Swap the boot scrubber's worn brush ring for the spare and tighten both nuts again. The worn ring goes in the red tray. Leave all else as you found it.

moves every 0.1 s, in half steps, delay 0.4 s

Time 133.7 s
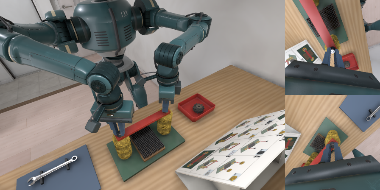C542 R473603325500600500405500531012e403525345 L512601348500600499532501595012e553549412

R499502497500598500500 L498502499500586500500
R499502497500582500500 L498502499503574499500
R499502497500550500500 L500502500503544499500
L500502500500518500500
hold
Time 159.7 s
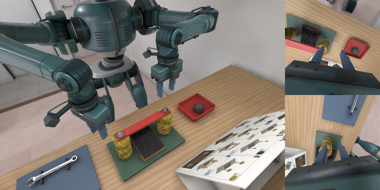C542 R456598321501600500417501556034e389523346 L515593366500600499579500562056e562546421

R413552481501522503500e441544520 L514482603
R418556481500520500500e446542522 L514482598
R419562482500520500500e450542524 L510486579
R421564483500518500500 L506490555
R424564482500518500500 L504496529
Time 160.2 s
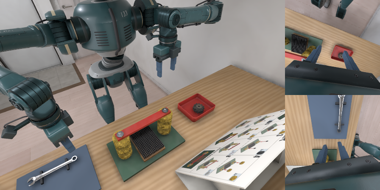C542 R428608315500600500432500574034e364535352 L519588396500600499579500562069e576543445

R429562485499518502500
R444550488499514502500
R462534492500510500500e483522512
R480516495
R492506498
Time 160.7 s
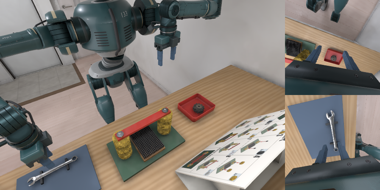C542 R408624311500600500446500584034e354544358 L521586408500600499579500562069e579543455

hold
hold
hold
R503514499
R506528496
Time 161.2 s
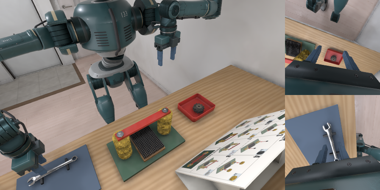C542 R403629310500600500450500586034e352547359 L521586408500600500579500562069e579543455

R506536496
R504534497
R500530500500498500500
R500526500
R500514500
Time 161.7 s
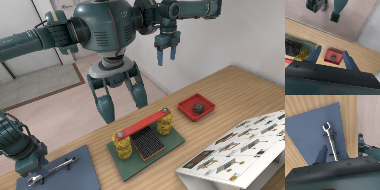C542 R404633309500600500450500586034e354548358 L521586408500600500579500562069e579543455

hold
R500500500
R500500500500500500466
hold
hold
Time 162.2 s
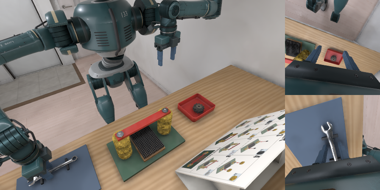C542 R404639309500600500449500586034e355550356 L521586408500600500579500562069e579543455

hold
hold
hold
hold
hold
R505480503
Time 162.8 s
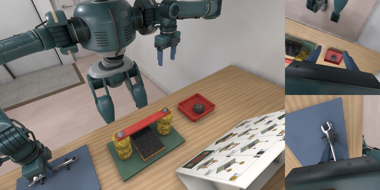C542 R404639309500600500449500586013e355550356 L521586408500600500579500562069e579543455

R514460507500496500500
R531448518498488499500
R548448529500480500500
R564446537500472500500
R577444543502468501500e527476482
R581444545500468500500e529470481
R581442545500468500500
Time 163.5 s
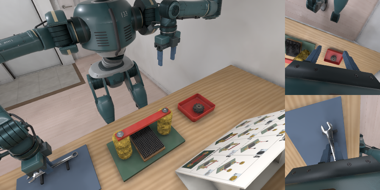C542 R408631312500600499444501583013e355547357 L521586408500600500579500562069e579543455

R582442545500468500500
R581444545502468501500
R581448547502466501500
R583450548500466500500
R586458547500466500500
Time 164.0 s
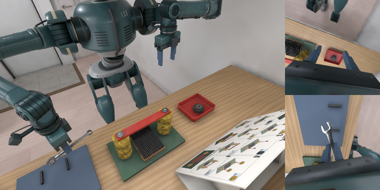C542 R428616323500600499423500564013e362541352 L521586408500600500579500562069e579542455

R588464548501464498500e573472478
R590472549501464498500e580470482
R590478549500464500500e584480484
R590484552500464500500e587486487
R589492551500464500500
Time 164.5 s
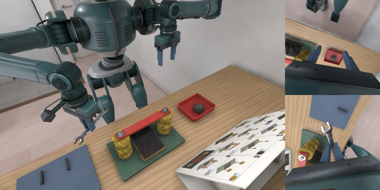C542 R450603336499600500407500537013e379534346 L521586408500600500579500562069e579542455

R590498549500464500500
R590504549500464500500
R590506549501464498500
R588506548501464498500
R587506550500464500500
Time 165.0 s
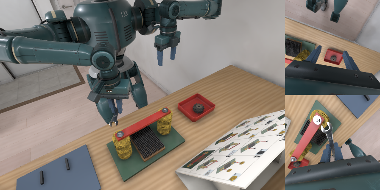C542 R473599349499600499400499505013e402530343 L521586408500600500579500562069e579542455

R583506548498466499500
R564504537499474497500
R544502524501482498500
R523502512500490500500
hold
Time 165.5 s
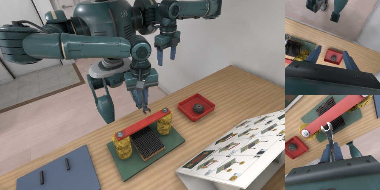C542 R495600361499600500403499474013e422532345 L521586408500600500579500562069e579542455

R500500500
hold
hold
hold
R496498498
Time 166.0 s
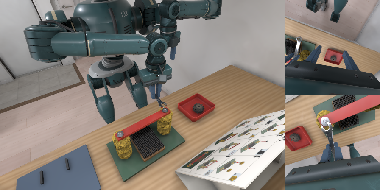C542 R505601367500600500408500460013e433534348 L521586408500600500579500562069e579542455

R492496498500496500500
R490496497500492500500
R492500498
R496506498
R499510497
R499512497
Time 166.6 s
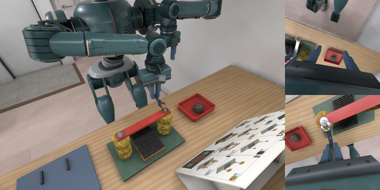C542 R504601366500600500409500459013e432533348 L521586408500600500579500562069e579542455

R500510500
R500508500
R503504499
hold
R504500497
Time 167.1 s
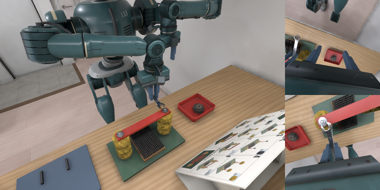C542 R503603366500600500410500457013e431535347 L521586408500600500579500562069e579542455

R506500496
R507498495
R509498491
R509498487
R512500481
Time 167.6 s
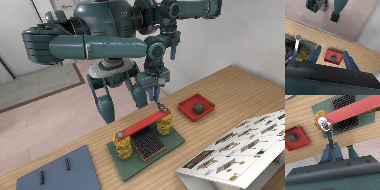C542 R504604366500600500410500457013e432535348 L521586408500600500579500562069e579542455

R512500481
hold
hold
hold
R500500500500504500500
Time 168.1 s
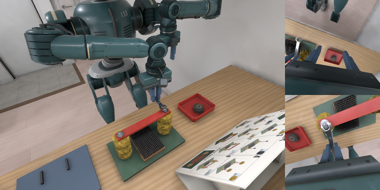C542 R506604364500600500410500457013e433536348 L521586408500600500579500562069e579542455

R506500501500516500500e506490505
R513500504500530500500
R516498504500536500500
R518498504498538499500
R519498503498540499500
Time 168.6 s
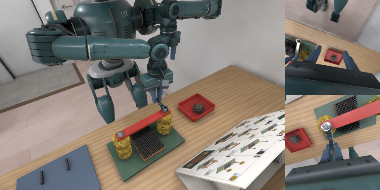C542 R506604364500600500409500459013e433536348 L521586408500600500579500562069e579542455

R521500502498540499500
R522500500499540497500
R521500499499538497500
R521500497499538497500
R522500495499540497500 L500500500
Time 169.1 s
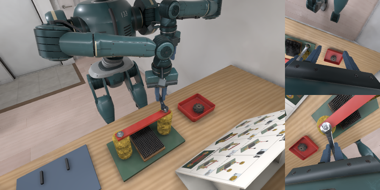C542 R511603365499600500400499492014e439534351 L521586408500600500579500562069e579542455

R523500494499540497500
R524500492499540497500
R522500491498540499500
R523500489499540497500
R522500487497540496500
